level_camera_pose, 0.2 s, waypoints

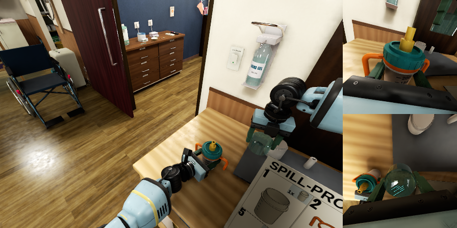R 322 435 375, 0 100 0, 91 0 -42, 71. L 170 559 410, 81 10 58, 58 -1 -82, 65. Base. Camera 622, 0 63 78, 100 0 0
R580609344500600500591500458071 L543640352581510558558499418065 B500500500

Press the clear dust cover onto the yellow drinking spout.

R567603347499600500591501458070 L543640352581511557558499418055
